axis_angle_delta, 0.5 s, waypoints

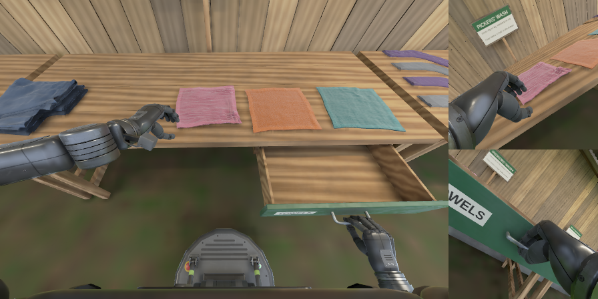R 228 -427 696, 74 -1 -67, 67 1 74, 0, tips 15 42 123, 21 53 125, 3 52 125, -13 57 121, -28 56 109. L 471 161 908, 36 -29 -89, -90 12 -41, 38, tips 15 -20 124, 21 -73 125, 4 -73 125, -13 -74 121, -27 -76 109. Base. Head 0 47. Camera 146 -2 1262, 56 0 -83, 0 -100 0

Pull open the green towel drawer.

right position: -2.1 0.0 0.2; rotation: 0.90 0.23 -0.37 0.7; thumb: 0.4 3.1 -1.7; index: -0.1 -2.0 -1.0; middle: 0.1 -0.6 -0.3; ring: 0.1 -0.5 -0.2; little: 0.3 -0.5 -0.2
left position: -0.1 0.0 0.0; rotation: -0.59 -0.80 -0.04 0.1; gripper: 3.8; thumb: 0.0 0.0 0.0; index: 0.0 -0.1 0.0; middle: 0.0 0.0 0.0; ring: 0.0 0.0 0.0; little: -0.1 0.0 0.0
base: 0.0 0.0 0.0
head: 0.1 0.0
